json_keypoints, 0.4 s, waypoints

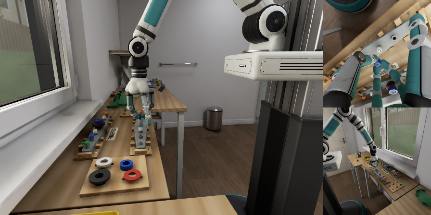R 522 86 98, 1 0 -100, 98 19 1, 9, tips 0 -10 144, 95 -31 143, 8 11 146, -8 11 146, -89 -29 145. Base. Camera 381 732 300, 8 -96 -25, -100 -9 0
{"arm": {"points": [521.3, 86.7, 217.6, 507.8, 83.5, 97.5, 536.4, 88.9, 97.7], "thumb": [0.0, -10.1, 144.4], "index": [95.4, -31.0, 142.7], "middle": [7.8, 10.8, 145.9], "ring": [-8.3, 11.5, 145.7], "little": [-88.8, -28.9, 145.2]}, "base": [0.0, 0.0, 0.000]}

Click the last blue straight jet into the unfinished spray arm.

{"arm": {"points": [511.0, 143.2, 197.5, 483.8, 139.1, 77.5, 538.2, 148.6, 77.6], "thumb": [0.0, 26.0, 109.4], "index": [95.8, -31.1, 142.5], "middle": [-16.2, -20.2, 109.9], "ring": [16.7, -19.5, 110.6], "little": [-89.4, -28.9, 145.2]}, "base": [-0.1, 0.2, 0.000]}
